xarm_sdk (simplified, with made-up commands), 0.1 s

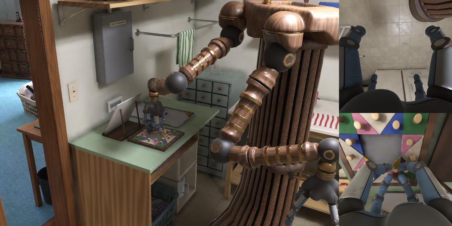R 479 -429 52, 0 0 -100, 6 -100 0, 30, tips 0 -25 179, 25 0 179, 0 25 179, -24 0 179. L 80 623 136, 0 0 -100, 0 -100 0, 195, tips 0 110 179, 110 0 179, 0 -110 179, -110 0 179. Base. Camera 823 1430 959, -21 -89 -39, -97 23 1
right.set_servo_cartesian([479.3, -428.6, 52.3, 179.9, 0.0, 3.2])
right.set_gripper_position(130)
right.move_thumb(0.0, -24.6, 178.8)
right.move_index(24.8, 0.2, 179.0)
right.move_middle(0.2, 24.9, 179.0)
right.move_ring(-24.4, -0.3, 178.9)
left.set_servo_cartesian([79.8, 622.6, 136.3, 179.9, 0.0, 0.0])
left.set_gripper_position(850)
left.move_thumb(0.0, 109.7, 178.9)
left.move_index(109.8, 0.0, 178.8)
left.move_middle(0.0, -109.8, 178.8)
left.move_ring(-109.8, 0.0, 178.8)
base.move(0.0, 0.0, 0.0)

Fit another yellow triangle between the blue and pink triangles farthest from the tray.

right.set_servo_cartesian([462.2, -442.4, 67.6, 179.9, 0.1, 3.2])
right.set_gripper_position(133)
right.move_thumb(0.0, -24.7, 178.8)
right.move_index(24.7, 0.3, 178.8)
right.move_middle(0.2, 25.5, 178.8)
right.move_ring(-24.7, -0.3, 178.9)
left.set_servo_cartesian([79.7, 622.7, 136.2, 179.9, 0.0, 0.0])
